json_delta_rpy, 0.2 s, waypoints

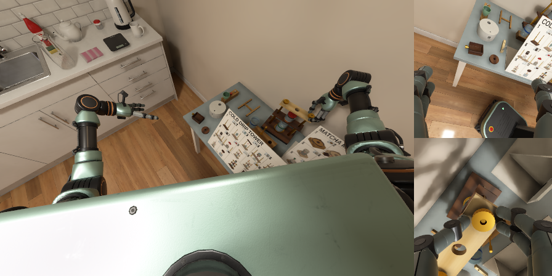R 451 -647 262, 0 0 -100, -97 26 0, 34, tips 0 -26 146, 12 25 146, -12 25 147. L 574 216 314, 26 -70 -67, -75 -58 31, 126, tips 0 75 145, 12 -74 147, -12 -74 147. Base. Camera 115 -11 890, 42 -7 -90, -16 -99 0

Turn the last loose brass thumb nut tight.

{"right": {"position": {"x": -0.1, "y": -0.2, "z": 0.0}, "rotation": {"roll": -0.2, "pitch": 0.1, "yaw": 17.3}, "grip": 0.28, "thumb": {"thumb_x": 0.0, "thumb_y": 0.1, "thumb_z": 0.1}, "index": {"index_x": 0.0, "index_y": -0.7, "index_z": -0.1}, "middle": {"middle_x": 0.0, "middle_y": -0.3, "middle_z": 0.0}}, "left": {"position": {"x": -0.2, "y": -0.2, "z": 0.2}, "rotation": {"roll": 0.0, "pitch": -0.1, "yaw": 0.0}}, "base": {"forward": -0.2, "left": -0.2, "turn_left": 0.0}}
